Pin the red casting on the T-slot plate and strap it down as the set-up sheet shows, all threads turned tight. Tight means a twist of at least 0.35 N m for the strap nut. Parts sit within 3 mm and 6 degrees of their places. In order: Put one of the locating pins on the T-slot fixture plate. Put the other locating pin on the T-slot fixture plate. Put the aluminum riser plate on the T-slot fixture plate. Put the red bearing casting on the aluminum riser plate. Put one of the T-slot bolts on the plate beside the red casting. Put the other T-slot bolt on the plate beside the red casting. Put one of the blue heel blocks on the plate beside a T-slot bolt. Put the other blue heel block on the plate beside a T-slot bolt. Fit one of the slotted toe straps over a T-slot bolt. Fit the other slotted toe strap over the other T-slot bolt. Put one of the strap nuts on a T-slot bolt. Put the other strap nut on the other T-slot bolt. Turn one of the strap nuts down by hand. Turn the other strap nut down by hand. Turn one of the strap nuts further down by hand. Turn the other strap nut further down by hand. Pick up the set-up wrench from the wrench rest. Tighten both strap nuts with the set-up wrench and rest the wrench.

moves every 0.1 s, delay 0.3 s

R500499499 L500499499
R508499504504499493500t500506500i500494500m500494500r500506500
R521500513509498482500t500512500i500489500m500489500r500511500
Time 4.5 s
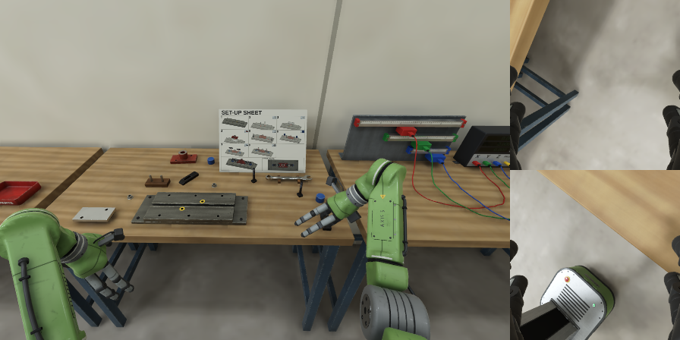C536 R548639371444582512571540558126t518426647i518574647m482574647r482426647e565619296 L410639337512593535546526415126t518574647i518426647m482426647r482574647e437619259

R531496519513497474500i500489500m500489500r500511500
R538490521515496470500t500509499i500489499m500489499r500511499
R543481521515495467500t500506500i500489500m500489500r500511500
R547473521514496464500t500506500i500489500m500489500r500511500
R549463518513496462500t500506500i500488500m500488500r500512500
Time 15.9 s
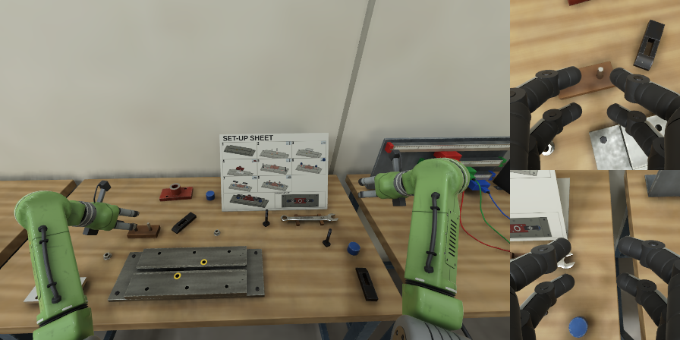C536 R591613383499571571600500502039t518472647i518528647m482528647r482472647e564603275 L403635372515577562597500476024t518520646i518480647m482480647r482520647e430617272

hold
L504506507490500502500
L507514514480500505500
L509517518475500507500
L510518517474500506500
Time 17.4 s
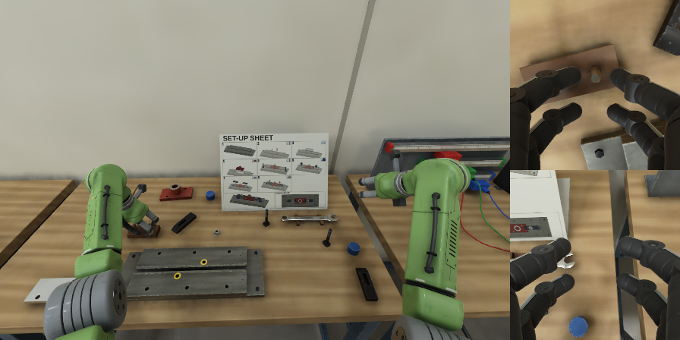C536 R591613383499571571600500502039t518472647i518528647m482528647r482472647e564603275 L407655380505598520597500476022t518519646i518481647m482481647r482519647e430605295

Lt500496500i500505500m500505500r500495500
Lt500496500i500505500m500505500r500495500
Lt500496500i500505500m500505500r500495500
Lt500501500i500501500m500505500r500495500
Lt500501500m500505500r500495500
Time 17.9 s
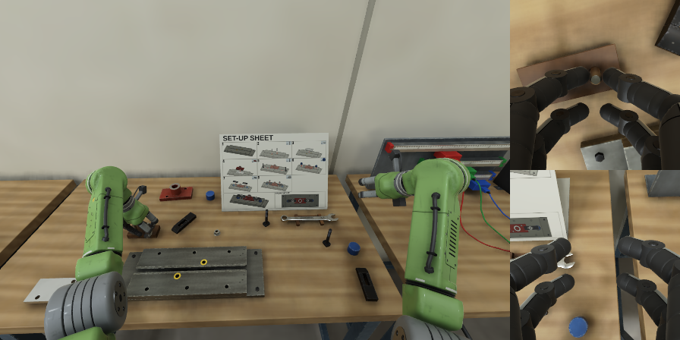C536 R591613383499571571600500502039t518472647i518528647m482528647r482472647e564603275 L407655380505598520597500476009t518513646i518488647m482489647r482511647e430605295

Lt500493497i500511495m500508496r500492496
Lt500486494i500519491m500515491r500485491
Lt500482492i500525487m500521487r500479487
hold
hold
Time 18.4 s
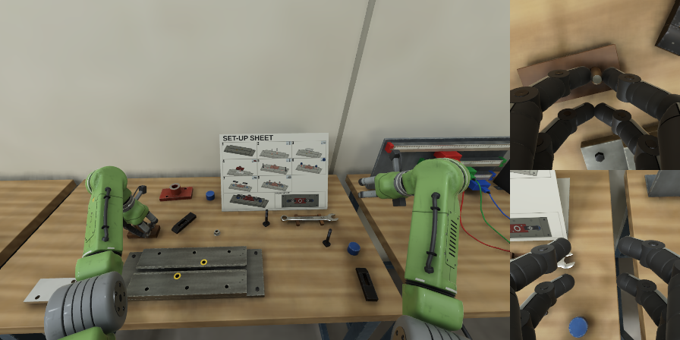C536 R591613383499571571600500502039t518472647i518528647m482528647r482472647e564603275 L407655380505598520597500476006t518512647i518490647m482494646r482506646e430605295

L500483499
L502468498500501500500
L509470493499506500500
L517482488498511500500
L523492485498515499500e508501494
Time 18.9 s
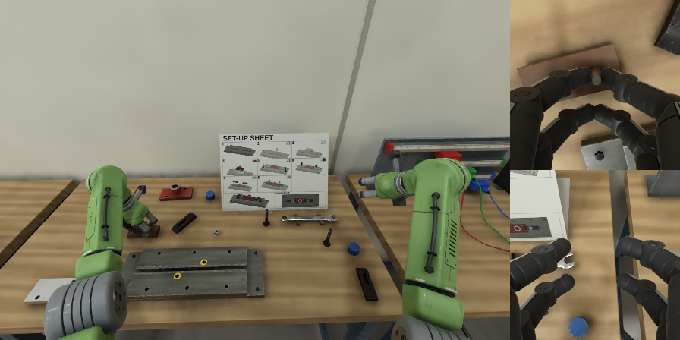C536 R591613383499571571600500502039t518472647i518528647m482528647r482472647e564603274 L408648380505598521597500475004t518511646i518491647m482495645r482505645e430601295

L525498483498517499500e509505493
L525501482498517499500e509506492
L525500483498517499500e510505492
L526500483498517499500
L526500482499518499500
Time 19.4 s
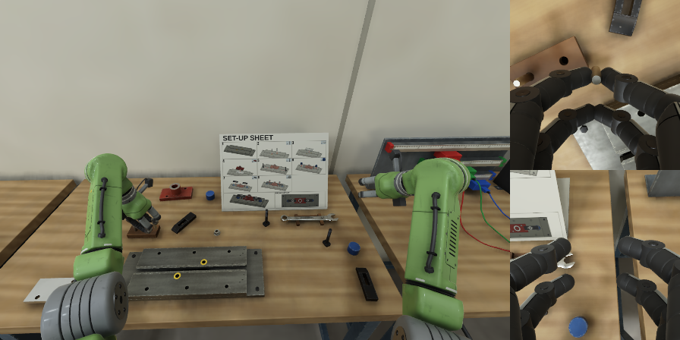C536 R591613383499571571600500502039t518472647i518528647m482528647r482472647e564603275 L418644373510598516589499454004t518511646i518491647m482495645r482505645e434602291

L526500482499518499500
L526500482499517499500
L526500482500517499500
L525500482500518499500
L526500482501518499500
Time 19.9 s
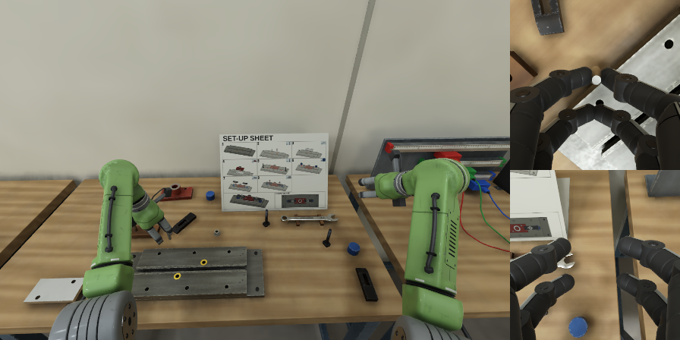C536 R591613383499571571600500502039t518472647i518528647m482528647r482472647e564603275 L433644363515598510567497426004t518511646i518491647m482495645r482505645e440604284

L526500482501517499500
L526499482501517499500
Re500499501 L524499483501517499500e508508491
Re500498501 L520500486501514500500e507510494
L515500490501510500500
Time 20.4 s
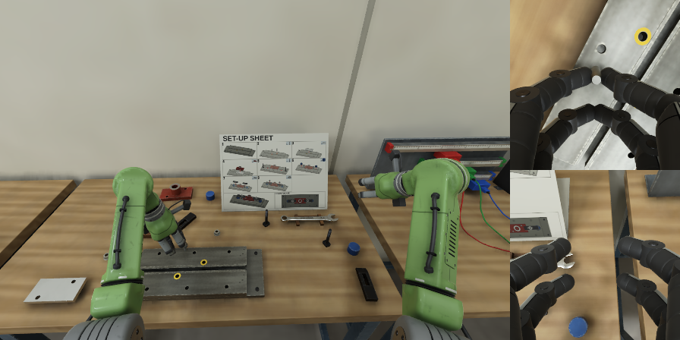C536 R591613383499571571600500502039t518472647i518528647m482528647r482472647e564603275 L446644355518598507543498410004t518511646i518491647m482495645r482505645e445606276

L508499494
L502500497500502499500
hold
hold
hold
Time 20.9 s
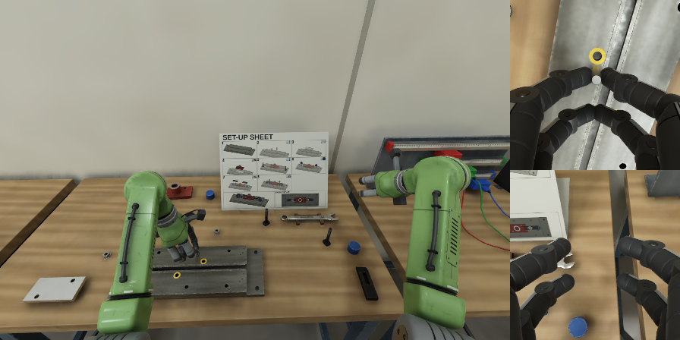C535 R591612383499571571600500502039t518472647i518528647m482528647r482472647e564602275 L454643349520598505524500403004t518511646i518491647m482495645r482505645e447608273

L500499499
L501500499
L502502499
L502504500
L503504500
L503503500
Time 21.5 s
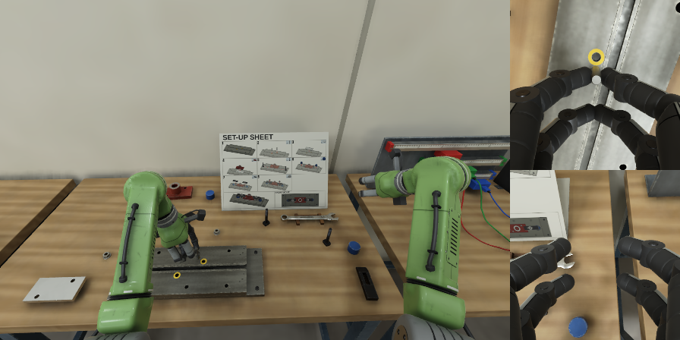C536 R591612383499571571600500502039t518472647i518528647m482528647r482472647e564602275 L454643349520598505524500403004t518511646i518491647m482495645r482505645e447608274

L503503499
L502504500
L502504500
L502504500
L502504499
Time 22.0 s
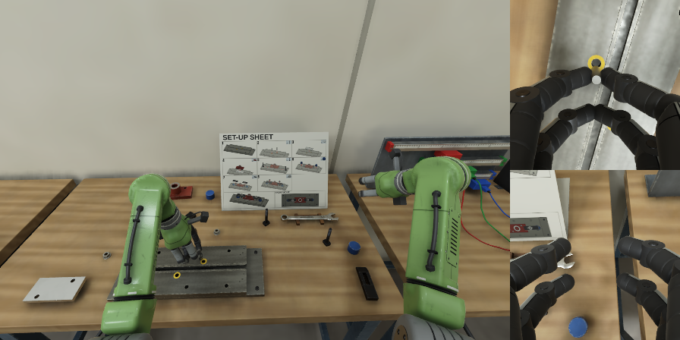C535 R591612383499571571600500502039t518472647i518528647m482528647r482472647e564602275 L456646350520598505524500403004t518511646i518491647m482495645r482505645e448610274

L501504499
L500504499
L500505499
L500505499
L500505499
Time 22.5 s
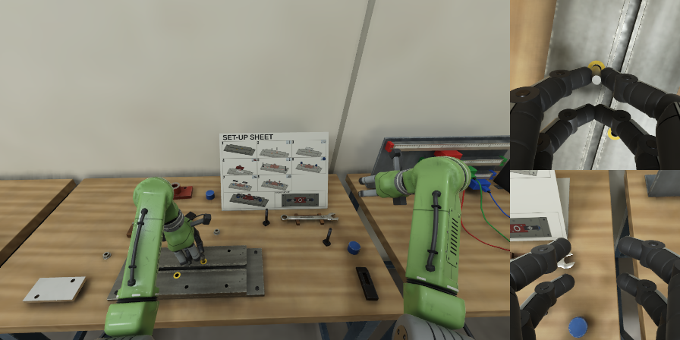C536 R591612383499571571600500502039t518472647i518528647m482528647r482472647e564602275 L457648350520598505524500403004t518511646i518491647m482495645r482505645e448611274

L500505499
L499505499
L499505499
L500504499
hold
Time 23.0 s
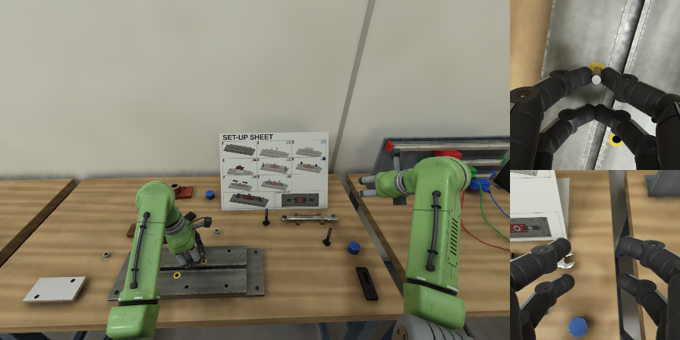C535 R591612383499571571600500502039t518472647i518528647m482528647r482472647e564602275 L457651350520598505524500403004t518511646i518491647m482495645r482505645e448613273

hold
L499501499
hold
L500500499
hold
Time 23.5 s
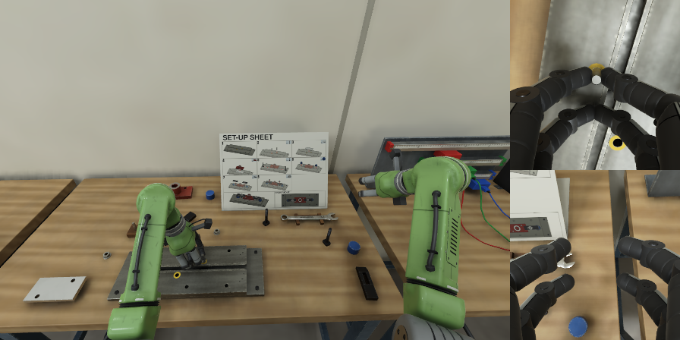C535 R591612383499571571600500502039t518472647i518528647m482528647r482472647e564602275 L457652351521598505524500403004t518511646i518491646m482495645r482505645e448614274

hold
hold
hold
hold
Lm500519489r500481489
Lm500518489r500482489
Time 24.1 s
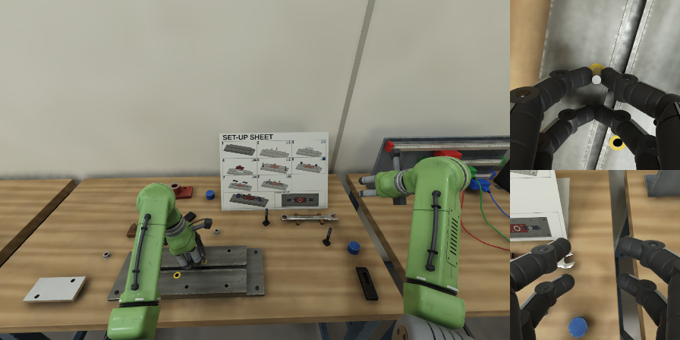C535 R591612383499571571600500502039t518472647i518528647m482528647r482472647e564602275 L457652350520598505524500403004t518511646i518491647m482495645r482505645e448614273

Lt500489495i500517492m500512493r500488493
Lt500497498i500505498m500502498r500498498
Lt500501500i500499500m500497500r500503500
Lt500501500i500499500m500496501r500504501
Lt500502500i500498500m500496501r500504501
L500499499t500502500i500498500
Lt500506500i500493500m500492501r500508501
Lt500506500m500492501r500508501
Lt500503500m500493501r500507501
Lm500496500r500504500
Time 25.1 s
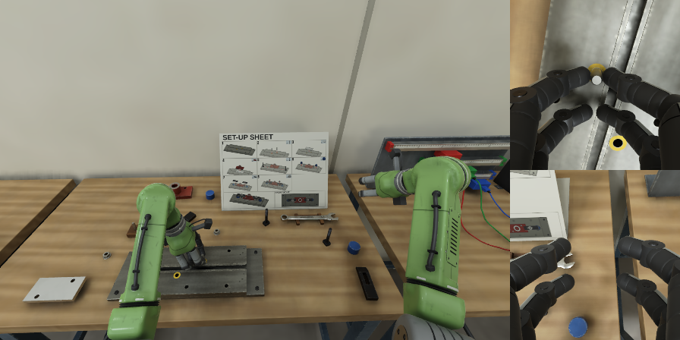C536 R591612383499571571600500502039t518472647i518528647m482528647r482472647e564602275 L457652350520598505524500403012t518515646i518487647m482489646r482511646e448614273

Lm500498500r500502500
hold
hold
hold
hold
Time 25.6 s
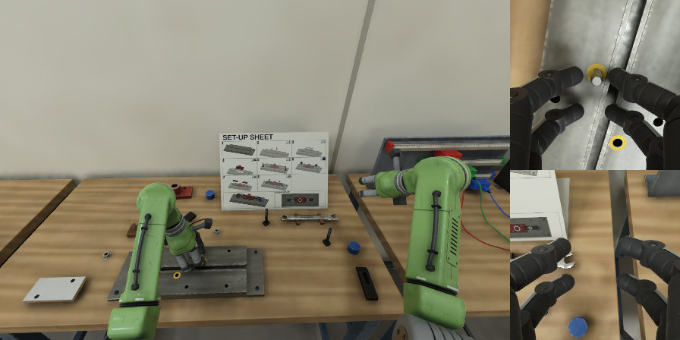C536 R591612383499571571600500502039t518472647i518528647m482528647r482472647e564602275 L457652350520598505524500403020t518518646i518482647m482482646r482518646e448614273

L499491499
L496481499t500502500i500498500m500498500r500502500
L483474504502498496500
L467472509505496492500
L454473513506495490500
L447476515507494489500
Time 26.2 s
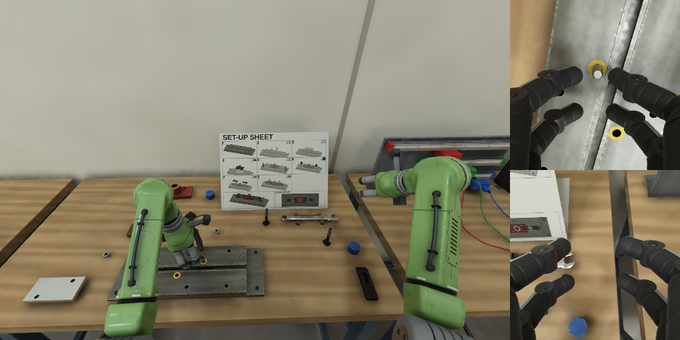C535 R591612383499571571600500502039t518472647i518528647m482528647r482472647e564602275 L454645351522597507525501403023t518519646i518481647m482481646r482519646e447609274

L444482516507493488500e468491514
L443488516506494489500e465493516
Re500499501 L442493517505494490500e463494518
Re500498501 L442497518504494490500e461493519
L441501518504494491500
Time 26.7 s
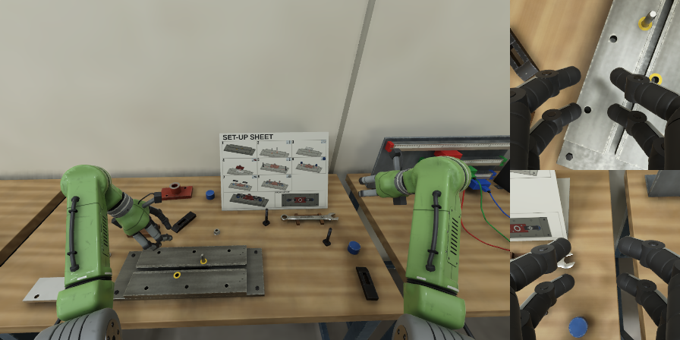C535 R591612383499571571600500502039t518472647i518528647m482528647r482472647e564601275 L427634360541589520536505407024t518520646i518480647m482480646r482520646e431603281

L442502517503494492500
L443503517502494493500
L445503517502494494500
L456503514501495496500
L470503510501496498500
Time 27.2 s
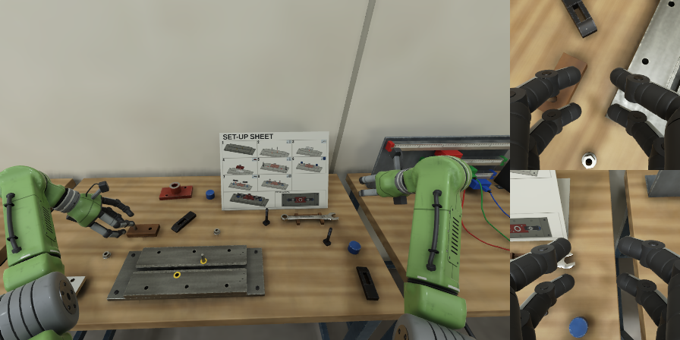C536 R591612383499571571600500502039t518472647i518528647m482528647r482472647e564601274 L396634371553579529546501411024t518520646i518480647m482480646r482520646e409595291

L486502504
L497500501
hold
hold
hold
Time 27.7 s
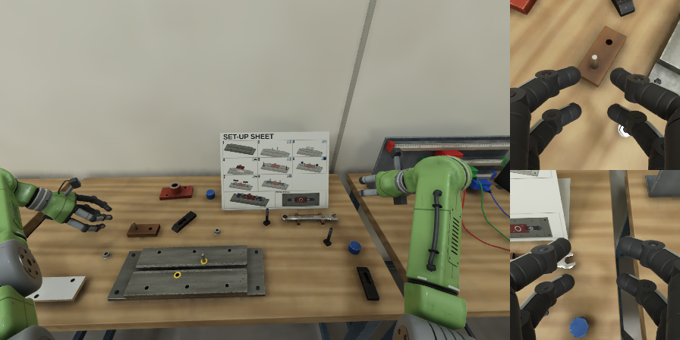C536 R591611383499571571600500502039t518472647i518528647m482528647r482472647e565601274 L382635375556576533551500414024t518520646i518480647m482480646r482520646e398586297

hold
hold
L502499499
hold
hold
L502499498
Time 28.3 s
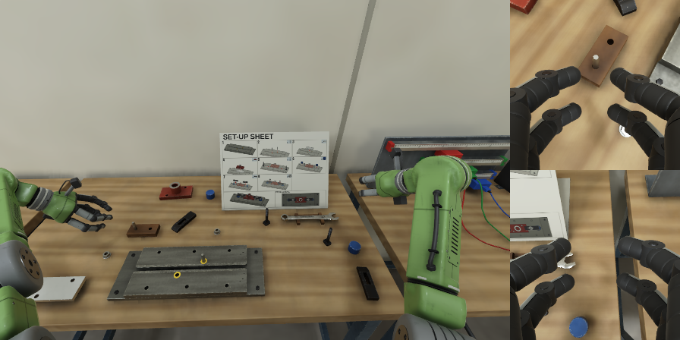C536 R591612383499571571600500502039t518472647i518528647m482528647r482472647e564601274 L382635376555577533551500414024t518520646i518480647m482480646r482520646e399587297

hold
L506503501497500505500
L514510506492500513500
L521515510488500520500
L524516512486500523500
L521516511487500521500
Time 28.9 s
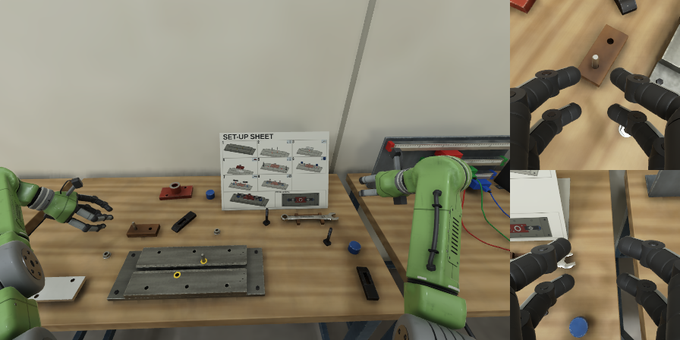C535 R591611383499571571600500502039t518472647i518528647m482528647r482472647e565601275 L384637377548583529551500414024t518520646i518480647m482480646r482520646e403588299

L515516507491500516500
L508515503495500509500
L504516500498500504500
L501515499
L501515499
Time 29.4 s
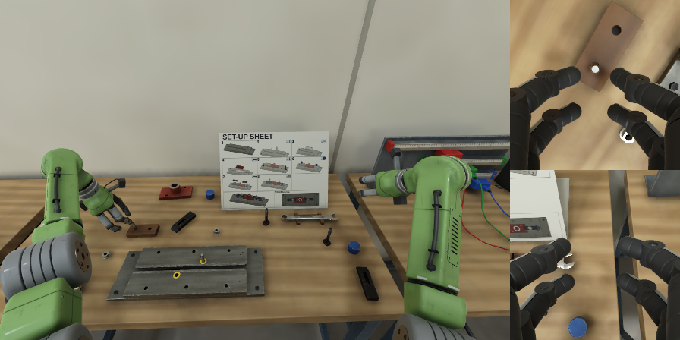C536 R591612383499571571600500502039t518472647i518528647m482528647r482472647e564601274 L392647381519598511551500414024t518520646i518480647m482480646r482520646e415592306

L501510499t500495500i500506500m500505500r500495500
L501504499
Lt500495500
Lt500495500i500506499m500505500r500495500
Lt500495500i500506499m500505500r500495500
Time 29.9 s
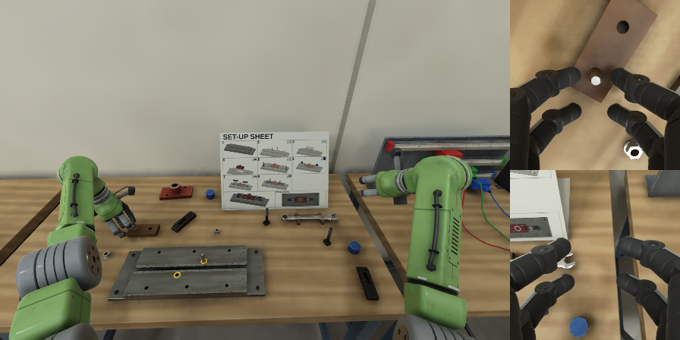C536 R591612383499571571600500502039t518472647i518528647m482528647r482472647e564601274 L392654382518598510551500414020t518518647i518482647m482482646r482518646e416595306

Lt500495500i500506500m500505500
Lt500495500i500505500m500505500r500495500
Lt500501500i500499500m500505500r500495500
Li500499499m500505500r500495500
Lt500501499m500505500r500495500
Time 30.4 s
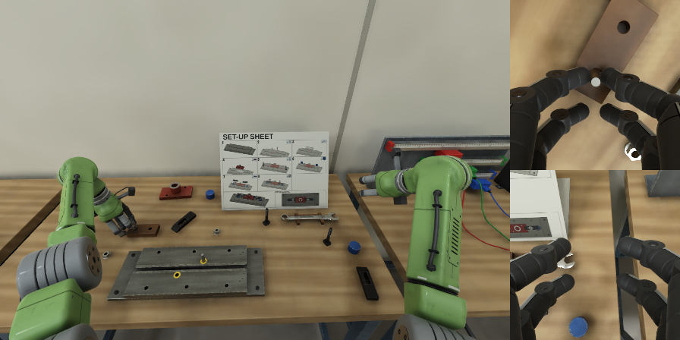C536 R591612383499571571600500502039t518472647i518528647m482528647r482472647e564601274 L392654382518598511551500414007t518511647i518489647m482489647r482511647e416595306

Lt500495498i500507498m500504498r500496498
Lt500488496i500516494m500511494r500488494
Lt500483493i500523489m500519489r500481489
Lt500483492i500524488m500520488r500480488
Lm500520489
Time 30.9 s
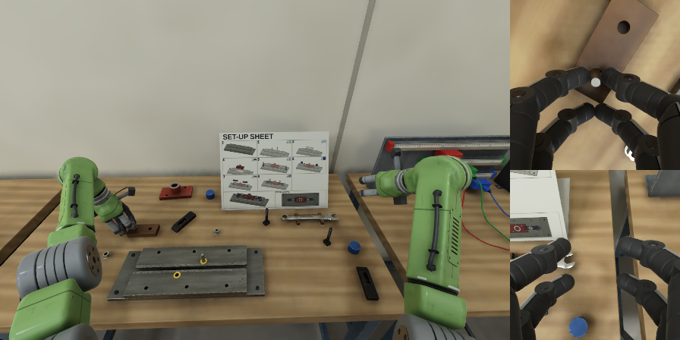C536 R591612383499571571600500502039t518472647i518528647m482528647r482472647e564601274 L392654382518598511551500414007t518511646i518489647m482494647r482507647e416595306

hold
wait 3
L500498498
hold
hold
L501499498
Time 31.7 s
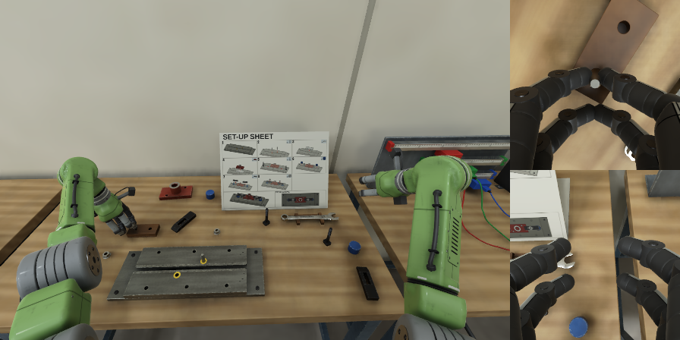C536 R591612383499571571600500502039t518472647i518528647m482528647r482472647e564601274 L392654382518598511551500414003t518509646i518490646m482495645r482505645e416595306

hold
L501496498
L501483498e500494501
L502470497e501491501
L511471488
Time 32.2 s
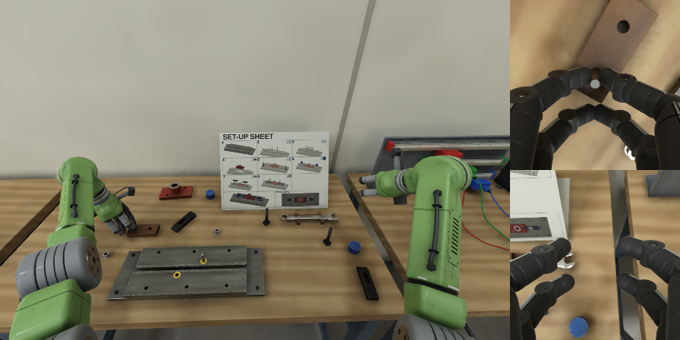C536 R591612383499571571600500502039t518472647i518528647m482528647r482472647e564601274 L392653382518598511551500414003t518509646i518490646m482495645r482505645e416595306

L522482477
L529492470
L533498467
L535501465
L535501465
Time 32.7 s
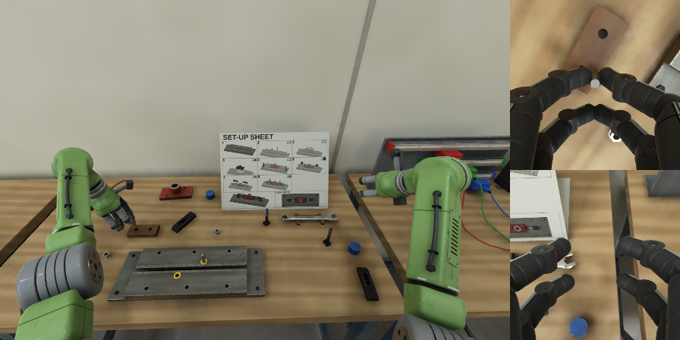C536 R591612383499571571600500502039t518472647i518528647m482528647r482472647e564601274 L400643374518598511551501414003t518509646i518490646m482495645r482505645e421599298

L535500465
L534500465
L534500465
Re499500501 L534500465e519510470
L534500465e518513470
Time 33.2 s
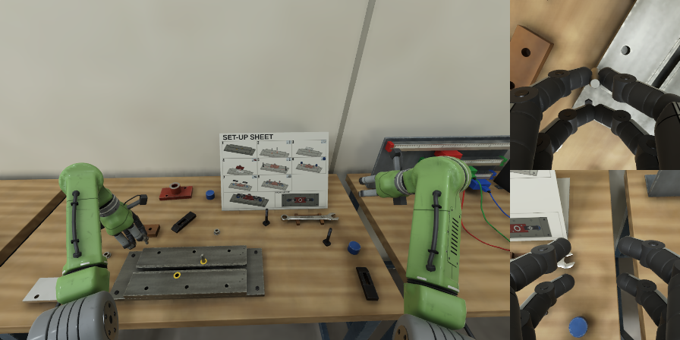C536 R591612383499571571600500502039t518472647i518528647m482528647r482472647e564601274 L418643356517598512551501414003t518509646i518490646m482495645r482505645e434606280

Re500500502 L533500467e516513472
L528500472e513509477
L520500479e509504482
L511501488e504501491
Le501499498
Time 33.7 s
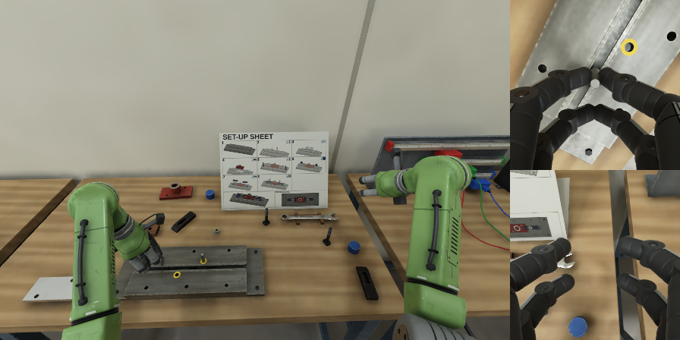C535 R591612383499571571600500502039t518472647i518528647m482528647r482472647e564601275 L433642340517598512551501414003t518509646i518490646m482495645r482505645e443612264

hold
hold
hold
hold
hold
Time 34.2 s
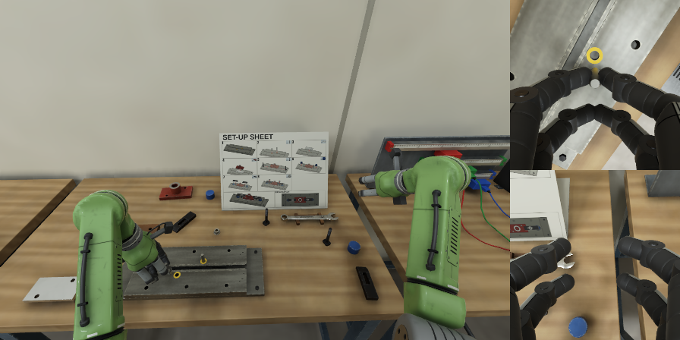C535 R591612383499571571600500502039t518472647i518528647m482528647r482472647e564601275 L437643336518598511551500414003t518509646i518490646m482495645r482505645e444613261

L499501499
hold
hold
L500499499
hold
L501500499
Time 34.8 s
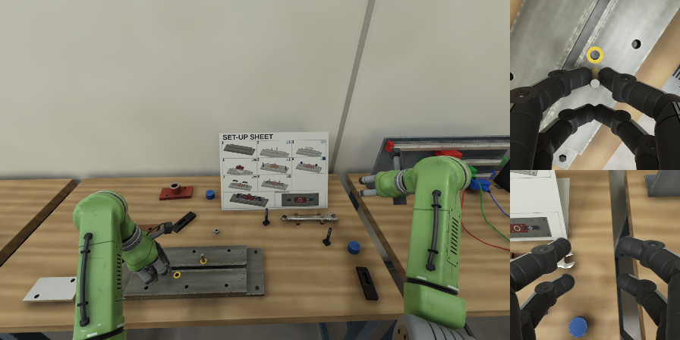C535 R591612383499571571600500502039t518472647i518528647m482528647r482472647e564601275 L437643336518598511551500414003t518509646i518490646m482495645r482505645e444613261

L502502500
L503503501
L504503501
L504503501
L503503502
L503503502
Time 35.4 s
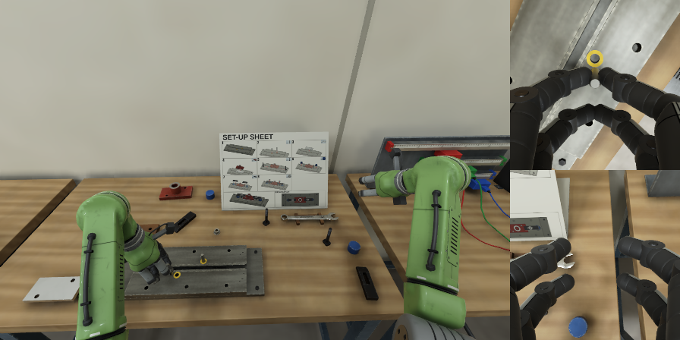C535 R591612383499571571600500502039t518472647i518528647m482528647r482472647e564601275 L439645337518598510551500414003t518509646i518490646m482495645r482505645e444614261

L504503501
L503503500
L503504500
L502504500
L500504500
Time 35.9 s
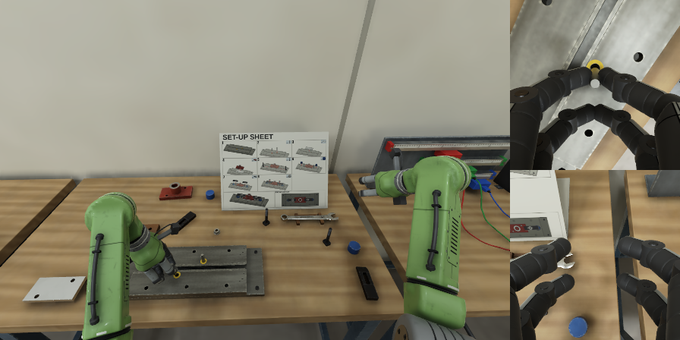C535 R591612383499571571600500502039t518472647i518528647m482528647r482472647e564601275 L441647338518598511551500414003t518509646i518490646m482495645r482505645e445615262

L500505499
L500505499
L500505499
Re500499501 L500505499e500508502
L500505499e500507502
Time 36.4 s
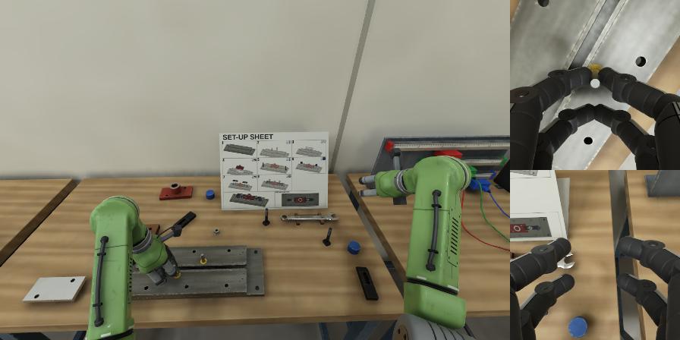C535 R591612383499571571600500502039t518472647i518528647m482528647r482472647e564601275 L441649338518598510551500414003t518509646i518490646m482495645r482505645e445618262

L500505499e500503500
L500504499
hold
L500500499
hold
